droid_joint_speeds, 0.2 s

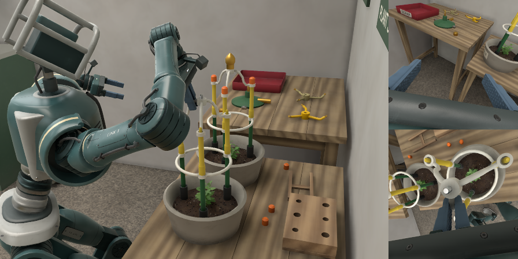R joints 134 53 -89 115 -68 100 111, 378 -204 394, 34 3 -94, -67 -69 -27, 7. L joints -18 30 70 142 -93 83 -18, 319 401 265, 91 -23 -35, -28 -96 -9, 110. Torso joints 260. Base. Camera -28 -1110 776, 37 83 -42, 90 -43 -4

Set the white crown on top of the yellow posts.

[0.00, 0.00, 0.00, 0.00, 0.00, 0.00, 0.00, 0.80, 0.00, 0.00, 0.00, 0.00, 0.00, 0.00, 0.00, 0.00, 0.000, 0.000, 0.000, 0.00]
